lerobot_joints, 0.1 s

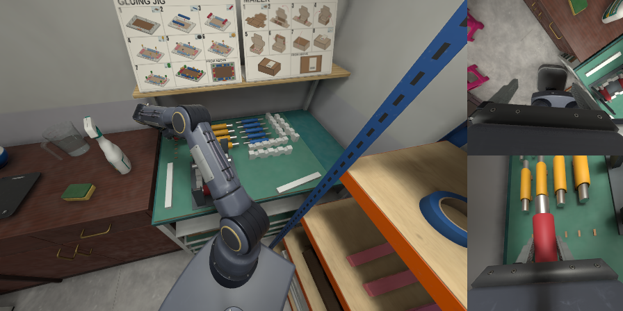R joints 12 52 5 53 -60 85 142, 581 -463 82, -18 -56 -80, -71 64 -29, 43. L joints -27 25 0 49 -19 114 20, 458 145 392, 0 0 -100, 0 -100 0, 110. Torso joints 477. Base. Head -58 49. Camera 16 -67 638, 35 -56 -75, -85 -53 0
{"right_j1.pos": 12.0, "right_j2.pos": 52.1, "right_j3.pos": 4.8, "right_j4.pos": 53.0, "right_j5.pos": -59.7, "right_j6.pos": 85.4, "right_j7.pos": 141.7, "right_grip.pos": 39, "left_j1.pos": -27.3, "left_j2.pos": 25.1, "left_j3.pos": -0.3, "left_j4.pos": 48.8, "left_j5.pos": -19.4, "left_j6.pos": 114.1, "left_j7.pos": 20.2, "left_grip.pos": 100, "t1.pos": 477.3, "forward.pos": 0.0, "left.pos": 0.0, "turn_left.pos": 0.0, "pan.pos": -57.9, "tilt.pos": 48.9}

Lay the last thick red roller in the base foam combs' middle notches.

{"right_j1.pos": 11.6, "right_j2.pos": 43.2, "right_j3.pos": 6.9, "right_j4.pos": 63.8, "right_j5.pos": -59.0, "right_j6.pos": 87.5, "right_j7.pos": 143.5, "right_grip.pos": 29, "left_j1.pos": -27.3, "left_j2.pos": 25.2, "left_j3.pos": -0.3, "left_j4.pos": 48.6, "left_j5.pos": -19.4, "left_j6.pos": 114.2, "left_j7.pos": 20.1, "left_grip.pos": 100, "t1.pos": 476.8, "forward.pos": 0.0, "left.pos": 0.1, "turn_left.pos": 0.0, "pan.pos": -57.8, "tilt.pos": 48.8}
